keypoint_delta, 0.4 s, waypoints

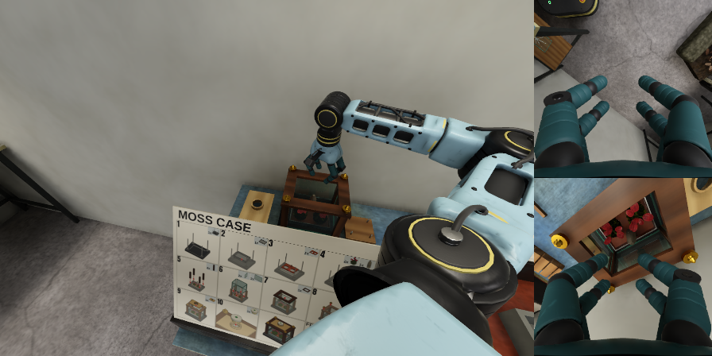R 178 425 462, 11 99 12, -73 0 69, 34, tips 19 -25 131, 19 25 131, -19 25 131, -19 -25 131. L -551 401 -22, 0 100 0, -84 0 -55, 36, tips 19 26 131, 19 -26 131, -19 -26 131, -19 26 131. Base. Head -39 44. Camera 698, 0 70 72, 100 0 0

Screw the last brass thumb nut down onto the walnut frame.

R477503537472495586439496477t500500500i500500500m500500500r500500500 L500500500504500502497500497t500500500i500500500m500500500r500500500 B500500500
